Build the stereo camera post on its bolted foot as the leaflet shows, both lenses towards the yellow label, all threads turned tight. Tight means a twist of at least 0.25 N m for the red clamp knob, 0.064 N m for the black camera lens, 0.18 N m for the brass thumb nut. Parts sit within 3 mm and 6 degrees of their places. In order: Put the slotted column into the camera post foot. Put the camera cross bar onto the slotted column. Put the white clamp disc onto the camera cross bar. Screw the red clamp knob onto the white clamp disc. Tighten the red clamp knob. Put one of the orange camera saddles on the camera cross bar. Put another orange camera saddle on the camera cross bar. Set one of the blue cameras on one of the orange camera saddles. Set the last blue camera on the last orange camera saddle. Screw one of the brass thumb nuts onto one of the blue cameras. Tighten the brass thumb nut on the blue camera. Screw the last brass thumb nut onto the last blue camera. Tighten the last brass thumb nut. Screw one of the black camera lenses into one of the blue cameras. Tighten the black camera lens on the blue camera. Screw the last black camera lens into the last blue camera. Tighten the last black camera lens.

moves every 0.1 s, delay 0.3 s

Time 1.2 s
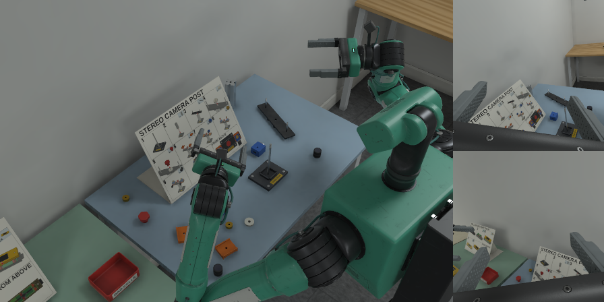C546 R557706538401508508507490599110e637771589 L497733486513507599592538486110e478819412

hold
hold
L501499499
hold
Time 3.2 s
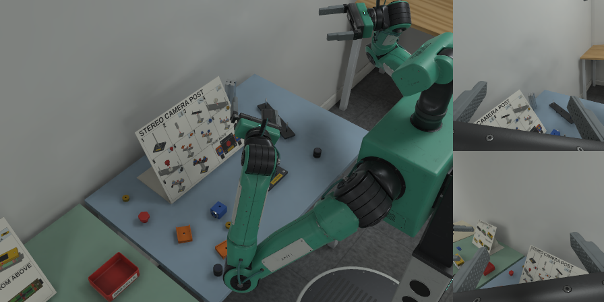C546 R571704574401508493493490599110e643769634 L519731514499507600593538499110e512817436

hold
hold
hold
hold
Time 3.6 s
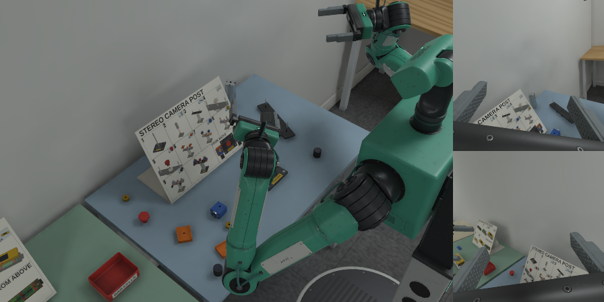C546 R570704572401508493493490599110e643769634 L519731513499507600593538499110e512817436

hold
hold
R501503507500500499460
R499507515500501498460
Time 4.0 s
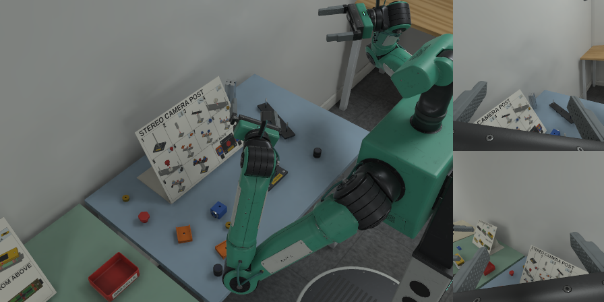C546 R570704572401508493493490599110e643769634 L519731513499506600593538499110e512817436

R496515525500502497460
R493523533499502496475
R490529536499502496500
R487532535499503496500
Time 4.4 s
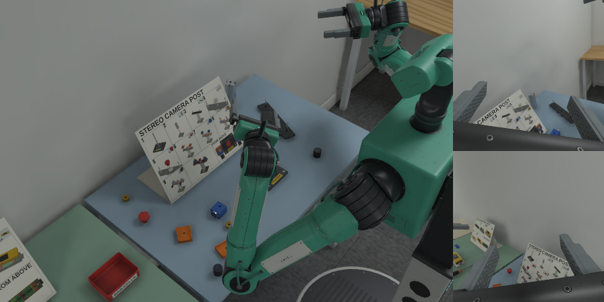C546 R569708579401511495494490599065e649774634 L519731513499506600593538499110e512817436

R484534534500503495500
R484535532500503495500
R484536531499503495500
R483536531499503495500
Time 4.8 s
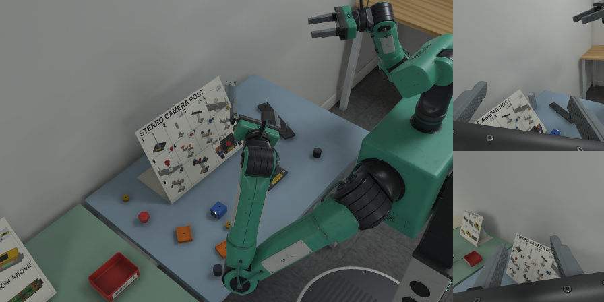C546 R563722595402518498497491600058e660786632 L519731513499507600593538499110e511817436

R483536530499503496500
R483537529499503496500
R482537529499503495500
R482537529499503495500
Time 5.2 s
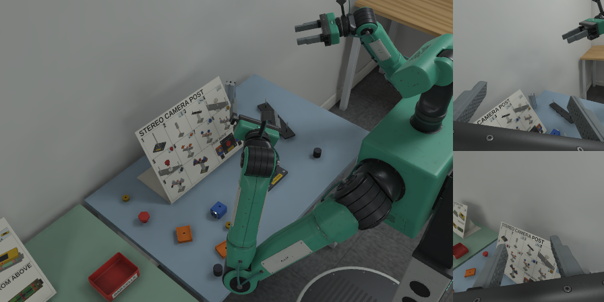C546 R555739609403525502500493600058e666795628 L519731513499507600593538499110e511817436

R482537528499503495500
R482537528500503495500
R482538527500503496500
R482538527499503496500
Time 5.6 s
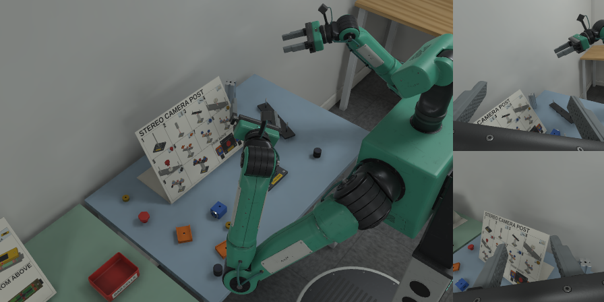C546 R547756622405532505504495600058e668800625 L519731513499507600593538499110e511817436

R482538526498503495500
R482537526499503495500
R482538526499503496500
R481538526499503496500
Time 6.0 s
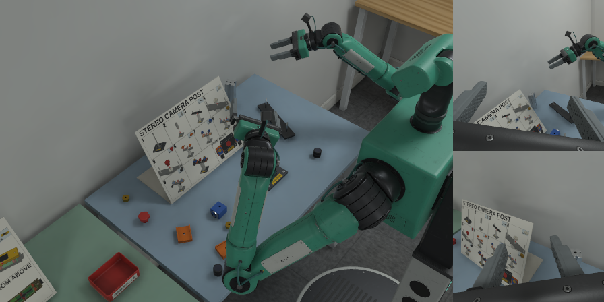C546 R539773635408539508507496600058e666804623 L519731513499507600593538499110e511817436

R481539525499504495500
R481538524499504495500
R481539524499503496500
R481539524499503496500
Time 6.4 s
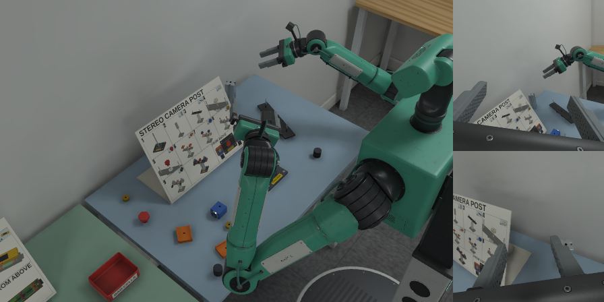C546 R530791646412545512511497599058e660806621 L519731513499507600593538499110e511817436

R481540524498503495500
R481538523498503495500
R481538522499503496500
R482537521499504496500
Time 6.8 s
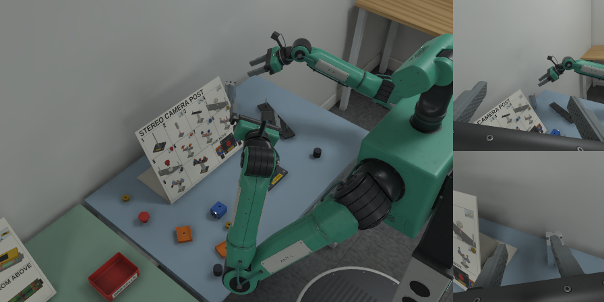C546 R521809658416552514515498599058e652807619 L519731513499507600593538499110e511817436

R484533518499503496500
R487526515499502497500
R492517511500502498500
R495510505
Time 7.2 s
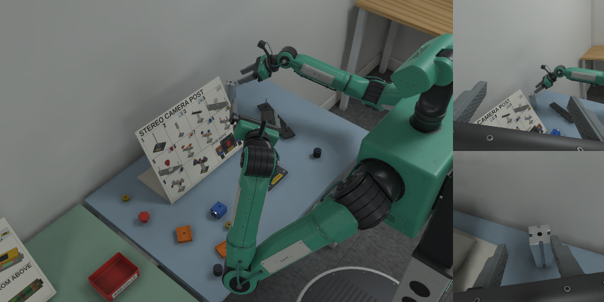C546 R513826667420558516519499598058e640806617 L519731513499507600593538499110e511817436

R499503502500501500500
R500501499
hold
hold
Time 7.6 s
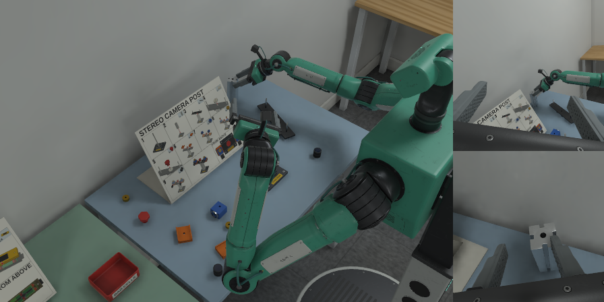C546 R511832670421559517521499598058e635805615 L519731513499507600593538499110e511817436

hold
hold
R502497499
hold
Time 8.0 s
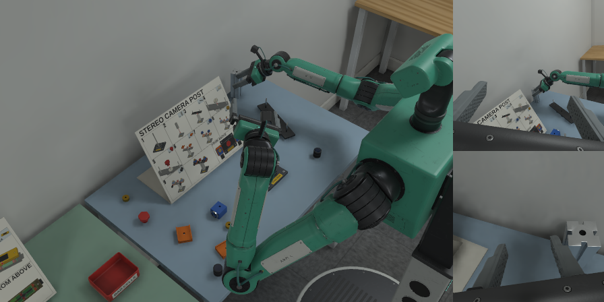C546 R510832670421559517521499598058e635805615 L519731513499507600593538499110e511817436

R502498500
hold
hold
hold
